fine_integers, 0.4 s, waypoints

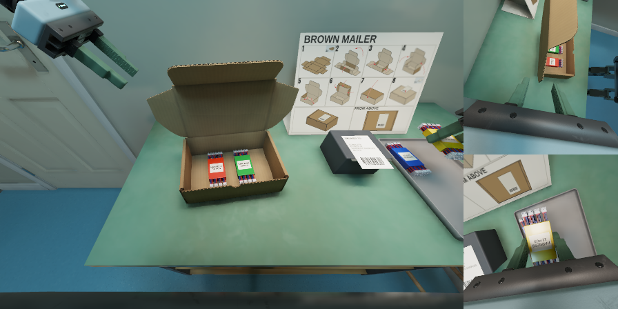R 522 -551 102, 30 -3 -95, -12 -99 -1, 46. L 551 214 250, 0 -59 -81, -100 -2 1, 46. Base. Head 0 50. Camera 226 0 388, 65 0 -76, 0 -100 0
52174,-55089,10206,30865,-1873,4776,4626,55138,21398,24973,18769,-18392,5988,4569,0,0,0,15,8677

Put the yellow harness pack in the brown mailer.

52153,-40759,11761,31135,281,4799,4033,55105,21397,24991,18769,-18392,5993,4569,-9,1,3,22,8677
